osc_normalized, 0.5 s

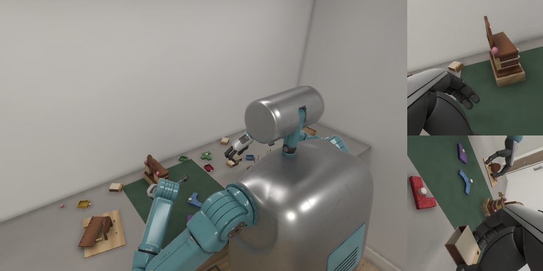R 493 -173 111, 42 -2 -91, 5 100 1, 34, tips 16 21 124, 21 71 125, 4 71 125. L 457 229 77, 13 -35 -93, -94 -35 0, 56, tips 15 -11 124, 21 -83 125, 4 -83 125. Base. Camera -259 558 844, 69 -51 -51, -59 -81 1

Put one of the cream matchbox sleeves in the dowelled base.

[-0.347, -0.530, 0.144, 0.000, -0.005, 0.069, 0.60, 0.000, 0.000, 0.000, 0.000, 0.000, 0.000, 0.000, 0.000, 0.000, 0.000, 0.000, 0.000, 0.000, 0.000, 0.000, -0.17, 0.000, 0.000, 0.000, 0.000, 0.000, 0.000, 0.000, 0.000, 0.000, 0.000, 0.000, 0.000]
